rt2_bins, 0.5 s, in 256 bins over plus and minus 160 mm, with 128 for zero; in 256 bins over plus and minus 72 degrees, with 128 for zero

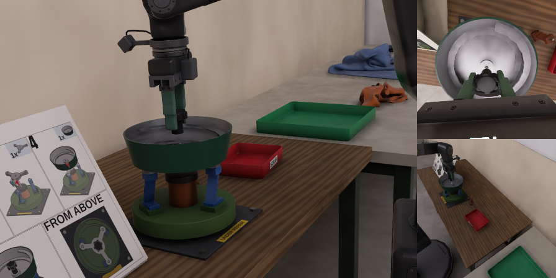R 562 100 211, -1 -1 -100, 3 -100 1, 39. Base. Camera 174 1063 465, 31 -91 -27, -95 -31 -6

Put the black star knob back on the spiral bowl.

0 127 128 119 128 128 128 188 128 128 128
